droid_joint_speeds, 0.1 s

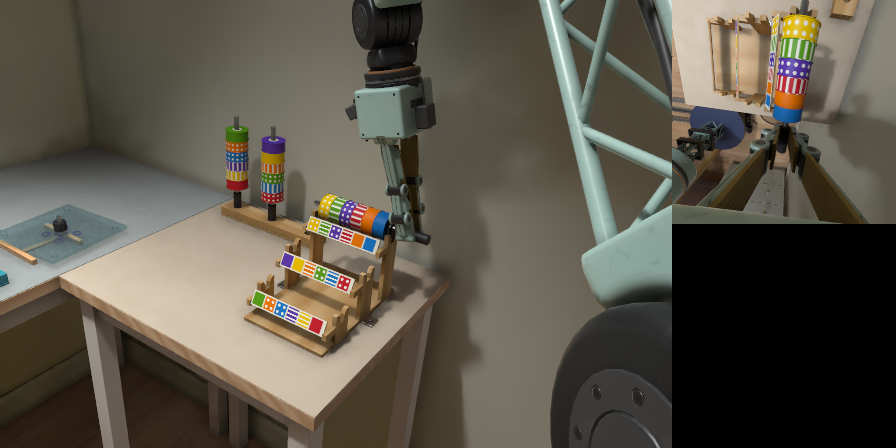R joints 47 42 105 -15 43 -36, 465 -558 166, -24 -1 -97, 2 -100 0, 17. Torso joints 182. Base. Camera 100 252 596, 48 -76 -44, -83 -56 7

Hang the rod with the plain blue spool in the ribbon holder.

[-0.03, 0.04, -0.05, 0.01, 0.01, 0.02, 1.00, 0.000, 0.000, 0.000, 0.00]
